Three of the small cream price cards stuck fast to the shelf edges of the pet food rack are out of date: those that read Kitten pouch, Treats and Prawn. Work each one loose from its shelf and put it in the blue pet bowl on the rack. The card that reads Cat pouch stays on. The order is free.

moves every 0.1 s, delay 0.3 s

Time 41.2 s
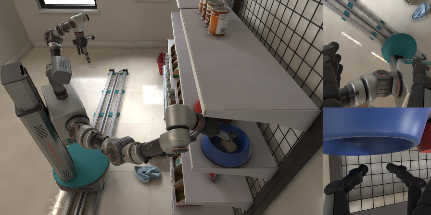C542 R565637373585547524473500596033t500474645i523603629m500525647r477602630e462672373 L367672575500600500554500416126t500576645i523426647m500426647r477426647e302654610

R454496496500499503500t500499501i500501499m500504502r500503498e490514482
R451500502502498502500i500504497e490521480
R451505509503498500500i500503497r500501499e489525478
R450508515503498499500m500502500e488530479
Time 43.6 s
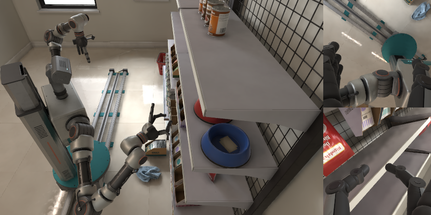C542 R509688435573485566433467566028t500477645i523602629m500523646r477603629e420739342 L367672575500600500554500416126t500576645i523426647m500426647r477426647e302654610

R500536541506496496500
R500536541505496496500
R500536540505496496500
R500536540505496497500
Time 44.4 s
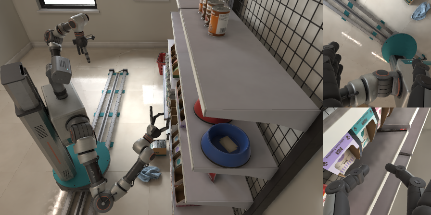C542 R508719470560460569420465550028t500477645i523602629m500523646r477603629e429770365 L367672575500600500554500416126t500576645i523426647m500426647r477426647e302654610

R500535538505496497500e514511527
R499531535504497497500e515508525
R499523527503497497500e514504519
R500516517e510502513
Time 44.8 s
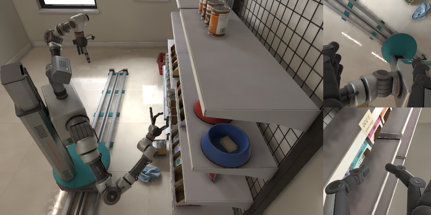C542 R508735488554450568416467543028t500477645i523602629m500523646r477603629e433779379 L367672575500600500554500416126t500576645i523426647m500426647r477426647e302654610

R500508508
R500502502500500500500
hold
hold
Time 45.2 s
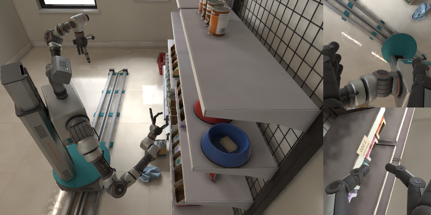C542 R507745500549444567413468538028t500477645i523602629m500523646r477603629e438782388 L367672575500600500554500416126t500576645i523426647m500426647r477426647e302654610

R506499502500501501500
R512498504500502502500
R520496507500503503500
R526494509500504504500
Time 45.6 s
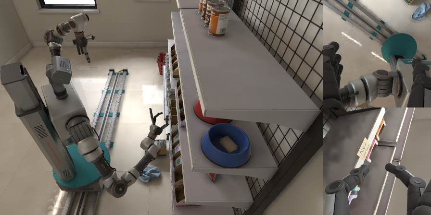C542 R507746501550444567413468538028t500477645i523602629m500523646r477603629e438782389 L367672575500600500554500416126t500576645i523426647m500426647r477426647e302654610

R529494511500505504500
R528494511500505504500
R524494511
R519494510500501501500t500503500m500498500
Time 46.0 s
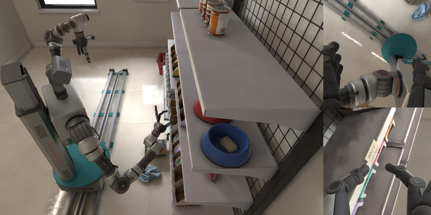C542 R517744504555447564417464542028t500477645i523602629m500523646r477603629e441783395 L367672575500600500554500416126t500576645i523426647m500426647r477426647e302654610

R512493508500501501500t500505500m500496500e506500513
R507492507m500496500e502501511
R503491506t500505500m500496500e503500508
R501491505t500505500m500496500e502500505
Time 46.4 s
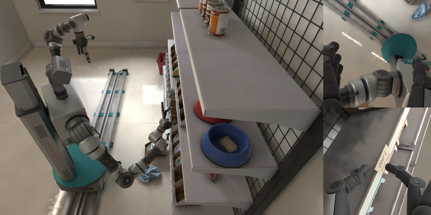C542 R527741509559448562419462545026t500478645i523602629m500522646r477603629e446783403 L367672575500600500554500416126t500576645i523426647m500426647r477426647e302654610

R500494503t500505500m500496500e501501504
R500495502t500505500m500496500e501500502
Rt500505500m500496500e500500501
Rt500499500m500496500
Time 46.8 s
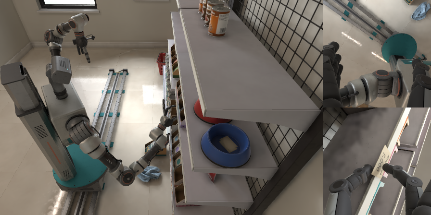C542 R528737511560448561420461545016t500483645i523602629m500517646r477603629e448783407 L367672575500600500554500416126t500576645i523426647m500426647r477426647e302654610

Rt500499500m500495500
Rm500495500
Rm500495500
Rt500503499m500497499
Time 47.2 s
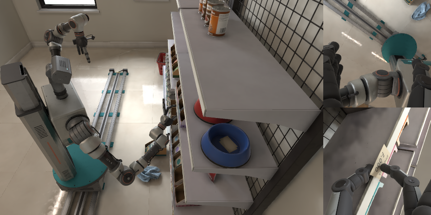C542 R528737512560448561420461545009t500485645i523602629m500512646r477603629e448783408 L367672575500600500554500416126t500576645i523426647m500426647r477426647e302654610

Rt500508497i500496503m500492496r500496503
Rt500511495i500494505m500487493r500494505
Rt500512495i500494505m500485492r500494505
Ri500494505m500484492r500494505
Rt500513495i500494505m500481491r500494505
Rt500515494i500493505m500479490r500493505
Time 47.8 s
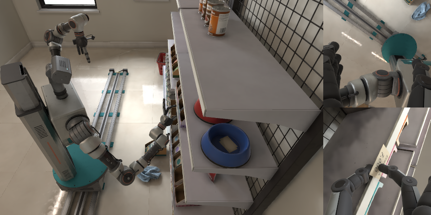C542 R528737512560448562420461545005t500486645i523598632m500509646r477598633e448783408 L367672575500600500554500416126t500576645i523426647m500426647r477426647e302654610

R500500500i500493504r500493504
R499501500t500514494i500493504m500479489r500494504
R498501500i500493504r500494504
R497502500i500493504r500494504
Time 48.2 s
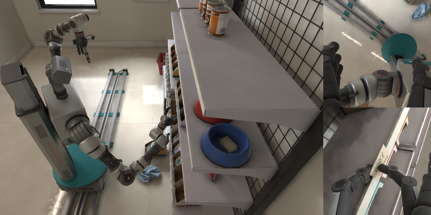C542 R528737512559448562420461545004t500487645i523591638m500509646r477591638e448783408 L367672575500600500554500416126t500576645i523426647m500426647r477426647e302654610

R496502500i500493504m500481490r500497502
R493503499t500515493m500483491
R491502498
R486502497t500511495m500483491r500501499
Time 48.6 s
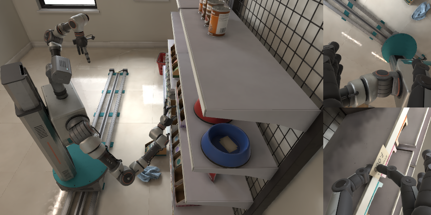C542 R527738512559448562419461545001t500488644i523583643m500506645r477584643e448783408 L367672575500600500554500416126t500576645i523426647m500426647r477426647e302654610

R481502496t500509496i500499500m500487494
R484502496t500504499m500493498
R489501497t500502499i500499500m500495498r500498501
R494500499i500499500
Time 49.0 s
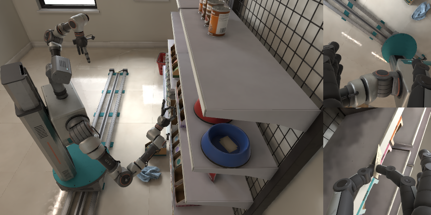C542 R522738511560449562420461545000t500491643i523579645m500504644r477584643e444786407 L367672575500600500554500416126t500576645i523426647m500426647r477426647e302654610

Rt500504499m500494497r500497501
hold
R500500500
R499499499r500497501
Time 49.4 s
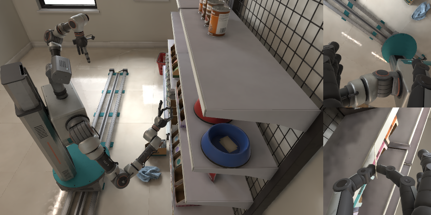C542 R518739510560449561420461545000t500490644i523577645m500504644r477581644e439788405 L367672575500600500554500416126t500576645i523426647m500426647r477426647e302654610

R499495494499500501500
R498489486498501501500
R497480474497502502500
R495473465495502504500
R494468460495502504500
R494467458495503503500e486502487
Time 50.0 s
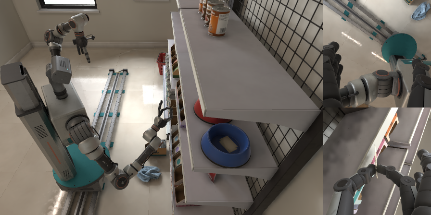C542 R517736507561450562420461546000t500490644i523577645m500505644r477579645e438788403 L367672575500600500554500416126t500576645i523426647m500426647r477426647e302654610

R494466457495503504500e490501489
R494466456495503504500e495498490
R494466457494503504500m500492497
R495466457494503504500t500505498m500490496
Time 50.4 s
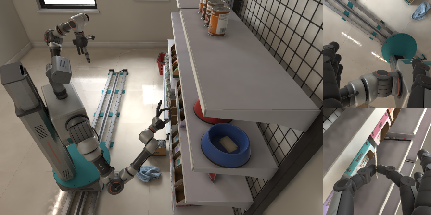C542 R515723490565458563424461552000t500490644i523577645m500505644r477578645e432789396 L367672575500600500554500416126t500576645i523426647m500426647r477426647e302654610

R494466457495503504500t500507497m500488494e511484477
R494466457495503504500t500508497m500486493
R494466457495503504500t500504499m500493497r500499501
R495466457494503504500t500505498m500491496e514470468
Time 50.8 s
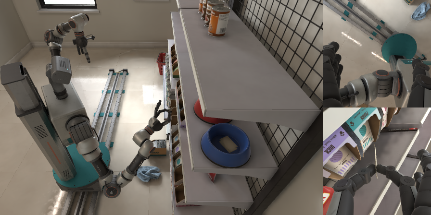C542 R513709471570469564429461559000t500490644i523577645m500504645r477578645e432786391 L367672575500600500554500416126t500576645i523426647m500426647r477426647e302654610

R497466457493504505500t500507497m500489494e515463465
R498466457492504506500t500508496m500486493
R498465457490505507500t500510495m500484491
R499465457489506508500t500511495m500483490
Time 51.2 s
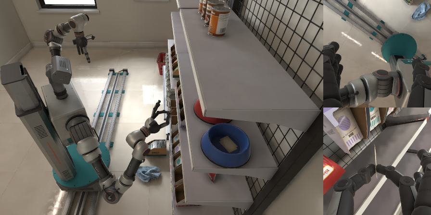C542 R511696454574477563433462564000t500490644i523577645m500504645r477578645e438775377 L367672575500600500554500416126t500576645i523426647m500426647r477426647e302654610

R499465457489506508500m500482490
R500465457489506508500t500512495m500481490
R500465457489506508500
R500465457489506508500
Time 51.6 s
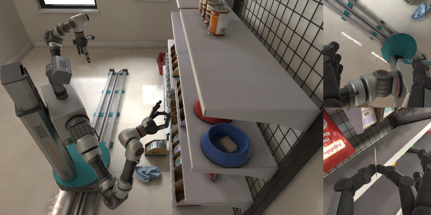C542 R510679432580496560442467575000t500491644i523577645m500504645r477578646e445755363 L367672575500600500554500416126t500576645i523426647m500426647r477426647e302654610

R500465458488506508500
R500466458488506508500
R500466458489506508500
R501466458489507508500
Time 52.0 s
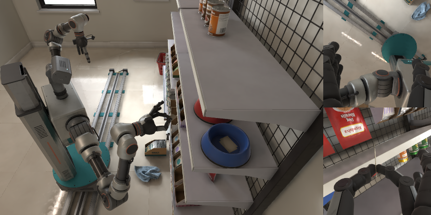C542 R510664413584515552452474584000t500491644i523577645m500503645r477578646e448732354 L367672575500600500554500416126t500576645i523426647m500426647r477426647e302654610

R504467459489507508500
R509469462490506507500
R519475468491505506500
R529481475493504504500
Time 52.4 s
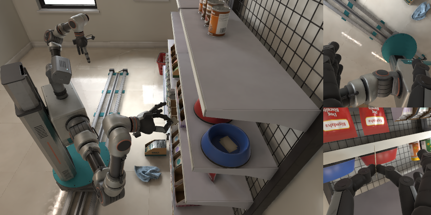C542 R510649394585534541462484591000t500491644i523577645m500504645r477578646e448709350 L367672575500600500554500416126t500576645i523426647m500426647r477426647e302654610

R537485480495504502500
R541487483497503502500
R543488484497503502500
R543488484496503501500e507467518
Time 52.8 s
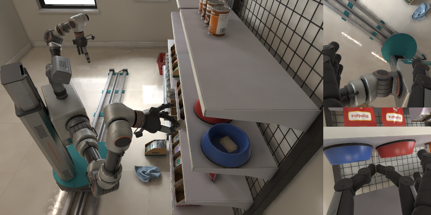C542 R517638380583546531468493595000t500491644i523577645m500504645r477578646e445690350 L367672575500600500554500416126t500576645i523426647m500426647r477426647e302654610

R541489484497503501500t500511495m500481489
R539491485497502501500
R530493488497502500500
R520496492
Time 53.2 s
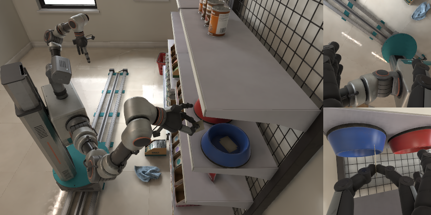C542 R534631373582551527471497596000t500491644i523577645m500504645r477578646e446674357 L367672575500600500554500416126t500576645i523426647m500426647r477426647e302654610

R511499495
Rt500509496m500484490
Rt500505498m500490494r500499500
R501500499500501500500t500503499m500492496
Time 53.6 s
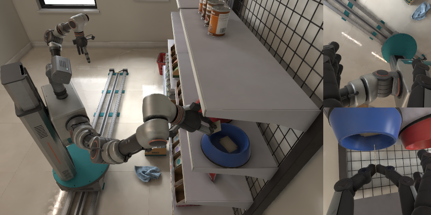C542 R547628369581553524472499596000t500491644i523577645m500503645r477578646e449662367 L367672575500600500554500416126t500576645i523426647m500426647r477426647e302654610

hold
Rr500501500
R501501500
R503503500
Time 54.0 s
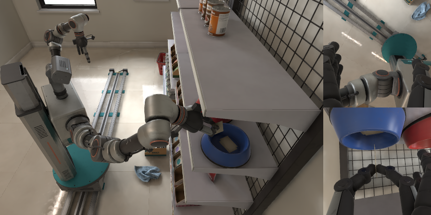C542 R548628368582553523473500596000t500490644i523577645m500504645r477576646e450661367 L367672575500600500554500416126t500576645i523426647m500426647r477426647e302654610

R507506502
R513510504
R517513505
R518515505
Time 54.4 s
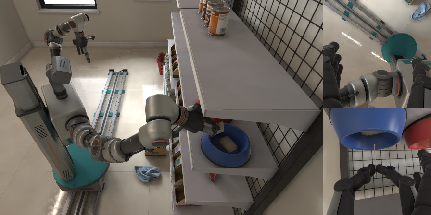C542 R549628368582553523473500596000t500490645i523577645m500504645r477578646e450662367 L367672575500600500554500416126t500576645i523426647m500426647r477426647e302654610

R517514505
R515513504
R513512503t500503499m500493497
R511509503t500501500m500498499
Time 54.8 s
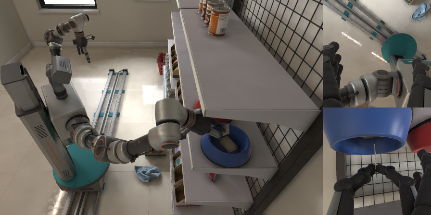C542 R556634371582553523473500596000t500490645i523577645m500504645r477578646e453664368 L367672575500600500554500416126t500576645i523426647m500426647r477426647e302654610

R509506502500500499500t500499500m500501500
R508503502500500498500t500499500m500501500
R508502502500500498500t500498500m500502500
R509502502501500498500t500497500m500502500
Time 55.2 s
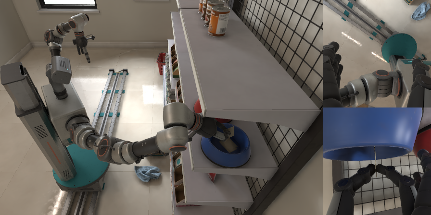C542 R562639372582553523473500596000t500490645i523577645m500505645r477578646e455666369 L367672575500600500554500416126t500576645i523426647m500426647r477426647e302654610

R509502503501500498500t500493500i500505498m500507500r500505498
R508502502t500492500i500513493m500508501r500514492
R506503502t500493500i500514492m500507501r500517489
R504505502t500495500i500514492r500515490
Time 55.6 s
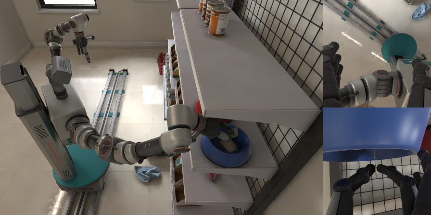C542 R565640373583550523473500596002t500487645i523577645m500507645r477578646e456667370 L367672575500600500554500416126t500576645i523426647m500426647r477426647e302654610

R502506501499500501500i500511492r500512491
R501507501499500502500t500498500i500510492m500502501r500508494
R500507501499500503500i500505496r500505496
R500506501i500507493m500501500
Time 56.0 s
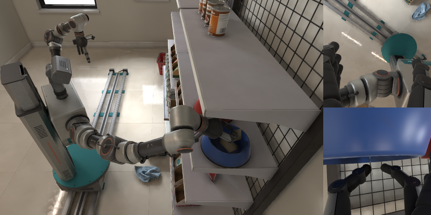C542 R568642374584550523473500596016t500480645i523594636m500514646r477596635e458667371 L367672575500600500554500416126t500576645i523426647m500426647r477426647e302654610

R500504501500500501500t500501500r500501499
R500503500i500504496
Rt500502500i500504496
Rt500502500
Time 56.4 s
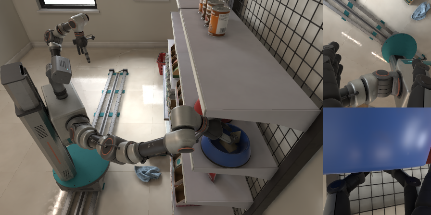C542 R568644375582552522473500596019t500479645i523599632m500516647r477602630e458668371 L367672575500600500554500416126t500576645i523426647m500426647r477426647e302654610

Rt500503500i500504496r500502498
Rt500499500m500503500
R499497499t500493500m500509500
R497493498500500499500t500487500m500514500
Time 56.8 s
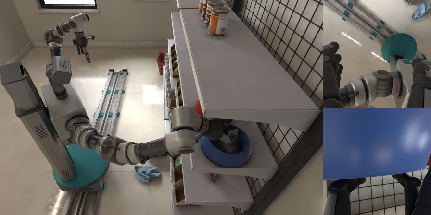C542 R568645374582553523473500596017t500481645i523599632m500516646r477601631e458668370 L367672575500600500554500416126t500576645i523426647m500426647r477426647e302654610

R493488498501500497500t500483500m500517500
R489483496501500496500t500481500m500518500
R481482494t500480500m500519500
R472484492e489502488
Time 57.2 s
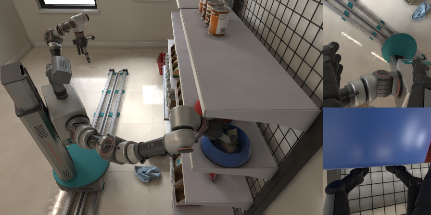C542 R567643374583552523473500596034t500474645i523599632m500526646r477601631e458668371 L367672575500600500554500416126t500576645i523426647m500426647r477426647e302654610

R463487491500500502500e487506485
R457491490499500503500
R454494492499500503500
R452497495500500503500
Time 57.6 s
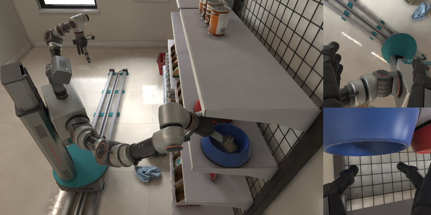C542 R557635371584549523473500596073t500454645i523599632m500546647r477601631e454668366 L367672575500600500554500416126t500576645i523426647m500426647r477426647e302654610

R452499498t500499500
R452500500
R453500501
R456500501
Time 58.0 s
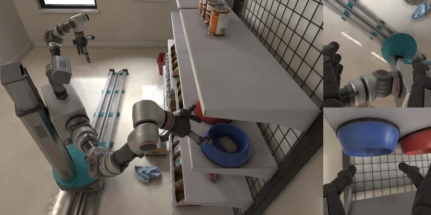C542 R539633368582552522474500596077t500452645i523599632m500547647r477601631e447673358 L367672575500600500554500416126t500576645i523426647m500426647r477426647e302654610

R466501501
R477501500
R488500500
hold
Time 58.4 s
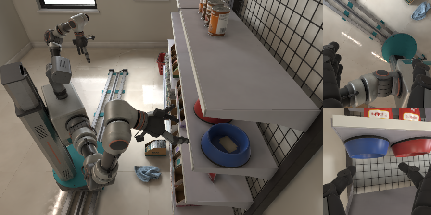C542 R517633368583552522474500597078t500451645i523599632m500547647r477601631e443681351 L367672575500600500554500416126t500576645i523426647m500426647r477426647e302654610

R500500501
hold
hold
hold
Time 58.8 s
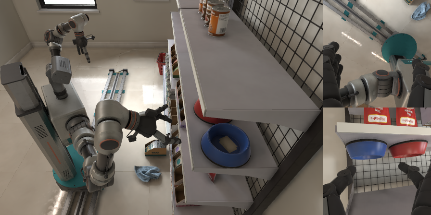C542 R512633367582553523474500596078t500451645i523599632m500547647r477601631e442682350 L367672575500600500554500416126t500576645i523426647m500426647r477426647e302654610

hold
hold
hold
hold
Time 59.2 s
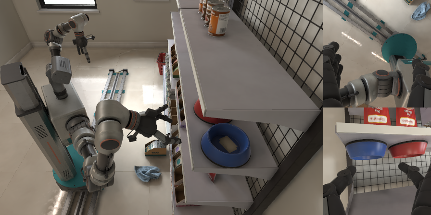C542 R512633368582553523474500596078t500451645i523599632m500547647r477601631e442682350 L367672575500600500554500416126t500576645i523426647m500426647r477426647e302654610

hold
hold
hold
hold
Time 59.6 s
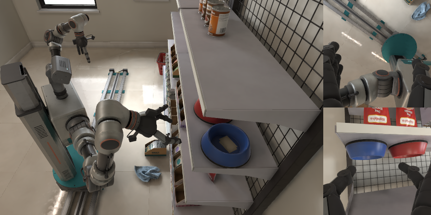C542 R512633368582553523473500596078t500451645i523599632m500547647r477601631e442682351 L367672575500600500554500416126t500576645i523426647m500426647r477426647e302654610

done
